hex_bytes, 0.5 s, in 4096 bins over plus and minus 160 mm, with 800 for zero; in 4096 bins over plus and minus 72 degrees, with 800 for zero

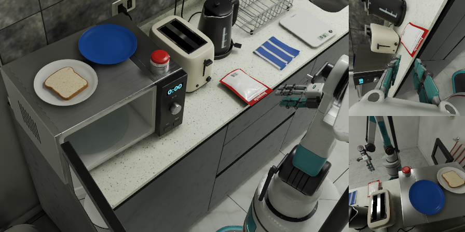R 482 1337 1169, -72 54 44, 46 84 -28, 40. Camera 1474, 4 78 62, 100 -6 0

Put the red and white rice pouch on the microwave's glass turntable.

7F69DC933800800800AAC
